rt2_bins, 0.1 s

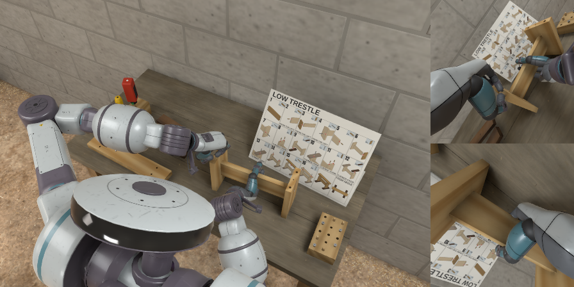R 676 19 99, 98 8 16, 16 2 -99, 24, tips 21 29 149, 30 81 151, 5 66 151. L 590 160 187, 20 15 -97, -88 46 -10, 0, tips 24 -44 132, 27 -71 135, 9 -56 79. Base. Camera -73 -300 1222, 53 36 -77, 51 -86 -4

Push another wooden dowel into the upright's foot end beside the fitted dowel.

0 128 128 128 128 128 128 235 128 128 128 128 128 128 128 128 128 128 128 133 127 129 128 243 128 131 129 128 125 128 128 128 130 128 128 128
